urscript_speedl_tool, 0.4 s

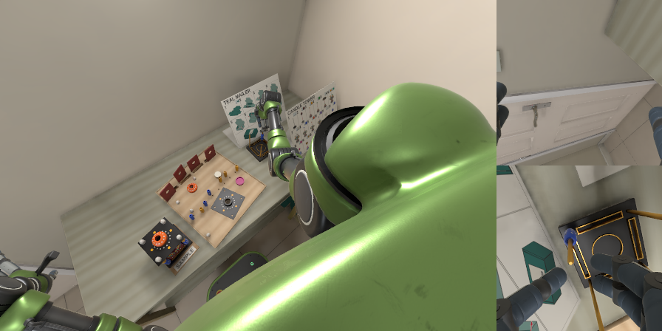R 77 766 749, 0 100 -7, 39 -7 -92, 22, tips 0 -21 145, 12 19 147, -12 19 147. L -641 600 36, -79 47 38, 42 88 -21, 126, tips 0 75 145, 12 -74 147, -12 -74 147. Base. Head -40 57. Camera 901, 0 84 54, 100 0 0

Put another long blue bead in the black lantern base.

speedl(in_tool([-0.185, 0.098, -0.045, -0.01, 0.04, -0.39]), a=5) # right
rq_move(208) # right
set_thumb([0.000, 0.000, 0.000]) # right
set_index([0.000, 0.000, 0.000]) # right
set_middle([0.000, 0.000, 0.000]) # right
speedl(in_tool([-0.001, 0.000, 0.000, 0.00, 0.00, 0.00]), a=5) # left
rq_move(0) # left
set_thumb([0.000, 0.000, 0.000]) # left
set_index([0.000, 0.000, 0.000]) # left
set_middle([0.000, 0.000, 0.000]) # left
set_base([0.000, 0.000, 0.000])
set_head([0.00, 0.00])
